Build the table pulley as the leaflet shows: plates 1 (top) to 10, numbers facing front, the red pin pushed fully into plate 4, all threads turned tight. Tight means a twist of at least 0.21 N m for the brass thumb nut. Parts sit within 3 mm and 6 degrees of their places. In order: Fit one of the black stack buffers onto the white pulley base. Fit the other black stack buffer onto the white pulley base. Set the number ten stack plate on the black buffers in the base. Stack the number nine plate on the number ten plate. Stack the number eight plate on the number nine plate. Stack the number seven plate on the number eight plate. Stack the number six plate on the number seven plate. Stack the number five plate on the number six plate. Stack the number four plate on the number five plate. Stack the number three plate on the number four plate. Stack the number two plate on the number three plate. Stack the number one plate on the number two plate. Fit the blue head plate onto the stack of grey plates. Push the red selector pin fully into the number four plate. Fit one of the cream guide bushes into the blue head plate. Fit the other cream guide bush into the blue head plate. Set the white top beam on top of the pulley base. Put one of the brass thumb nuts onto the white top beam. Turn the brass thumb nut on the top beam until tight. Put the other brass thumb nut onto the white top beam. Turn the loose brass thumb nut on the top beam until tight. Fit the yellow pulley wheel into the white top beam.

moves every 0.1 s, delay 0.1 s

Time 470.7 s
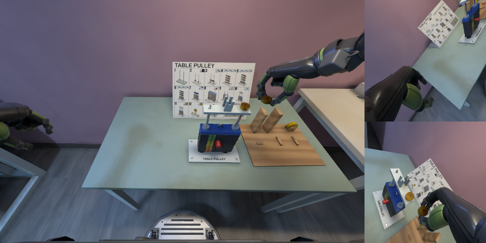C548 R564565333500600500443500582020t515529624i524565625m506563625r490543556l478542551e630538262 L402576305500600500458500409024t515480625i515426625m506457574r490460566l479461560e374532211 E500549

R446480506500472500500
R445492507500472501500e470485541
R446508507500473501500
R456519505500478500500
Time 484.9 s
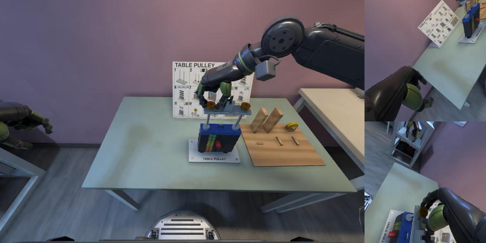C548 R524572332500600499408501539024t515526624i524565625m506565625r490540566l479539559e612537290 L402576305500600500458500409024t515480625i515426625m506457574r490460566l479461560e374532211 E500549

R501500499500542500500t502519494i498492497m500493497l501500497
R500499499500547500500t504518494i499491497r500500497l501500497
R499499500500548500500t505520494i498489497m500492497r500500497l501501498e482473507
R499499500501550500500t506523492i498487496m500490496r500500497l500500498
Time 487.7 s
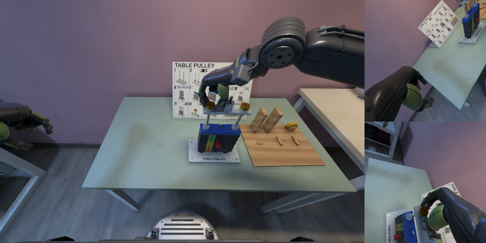C548 R524572332501600499438501579020t513530624i524565625m507564624r490540563l479540557e611530289 L401576305500600500458500409024t515480625i515426625m506457574r490460566l479461560e374532211 E500549

R499499500500549500500t506521493i498489497m499491496r500500497l500500498
R499499500501551500500t506520493i498490497m499492497r500500497l500500498e465471516
R499499500501554500500i498491497m500493497r500500497l500500498
R499499501500555499500t507519494l500501498
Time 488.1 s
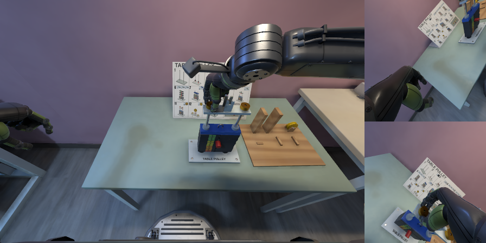C548 R524572332500600499510501600019t513530624i523565625m506563624r491540560l479540554e598519295 L402576305500600500458500409024t515480625i515426625m506457574r490460566l479461560e374532211 E500549

R499499501500550499500t504512497i499494498m500496498l500500499e452480517
R499498501500539499500t501502500i500499500m500499500r500500501l500500501e460479508
R500498501500523499500t500498500i500502500m500502500e475481500
R500499501500499500500t501496500i500504500m500503500
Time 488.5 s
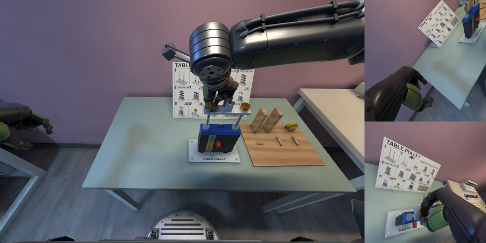C548 R524572332501600499561500579022t511528624i523565625m506565625r491540560l479540554e583511299 L402577305500600500458500409024t515480625i515426625m506457574r490460566l479461560e374532211 E500549

R501499500500477500500m500503500
R502500499500460500500i500502500
R502500499500450500500
R502499499500447500500t501499500m500501500r500500502l500500501
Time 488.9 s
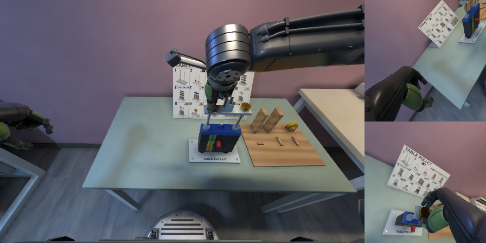C548 R524572332501600499514501599028t513525624i523569625m506568624r491540560l479540554e597516295 L402576305500600500458500409024t515480625i515426625m506457574r490460566l479461560e374532211 E500549

R501499500500447500500i500501500m500502500l500500502
R501499500500450500500t501499500l500499502
R501499500500453501500i500501501r500500502l501499503e523523488
R501499501500454501500t501499501m501501501
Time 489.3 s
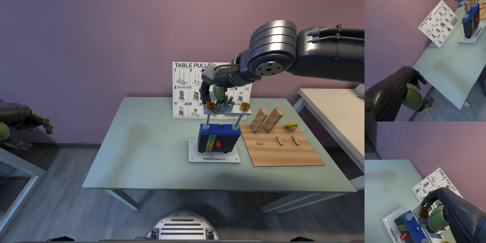C548 R524572332501600499443502582030t514524624i523570625m506569625r491540562l479539557e611527289 L402576305500600500458500409024t515480625i515426625m506457574r490460566l479461560e374532211 E500549

R501500501500455501500t501500501r499501504l500500503
R502500500500460501500t501504501i500495500m500496501
R501500500501467500500t501506500i500494500m500495500
R501499500501478500500t501506500i500494500m500494500
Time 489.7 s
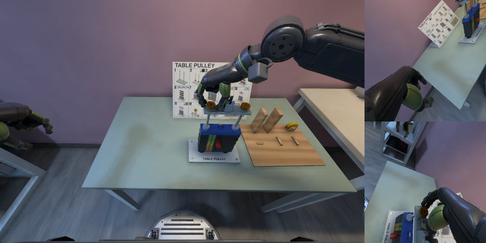C548 R524572332501600499409501541027t515526625i523567626m506568626r490540566l478539560e613534289 L402576305500600500458500409024t515480625i515426625m506457574r490460566l479461560e374532211 E500549

Rt501505499i500498499m500498499
R501499500500498500500t501513496i499495498m500496498r500500498l501500498
Rt501521493i499492497m500493496r500500497
Rl501501497
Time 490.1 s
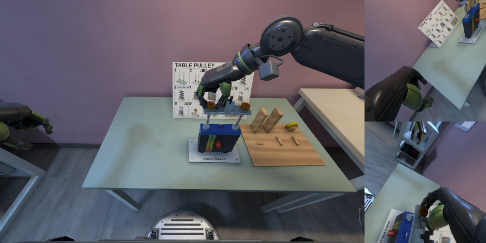C548 R524572332501600500404501528021t516529624i523565625m506565625r490541565l479539558e612537291 L402576305500600500458500409024t515480625i515426625m506457574r490460566l479461560e374532211 E500549

R500499500500507500500i499491498m499492497r500500497
R500499500500518500500t500520493i499490497r500500497l501500497
R500499500500529500500l500500498
R500499500500538500500i498491497r500500497l500500498
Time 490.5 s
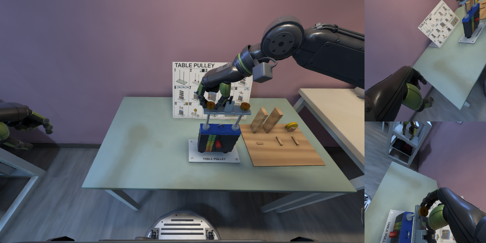C548 R524572332501600499414501550020t514529624i525564625m505564624r490540561l479540555e613534289 L402576305500600500458500409024t515480625i515426625m506457574r490460566l479461560e374532211 E500549

R500499500500544500500t503519494l500500498
R500499501501546500500i498492497r500501497l500501498
R500499501501547500500t504518495m501493498r500501497l500501498e478474509
R500499501500549500500i498492498m501494498l500501498
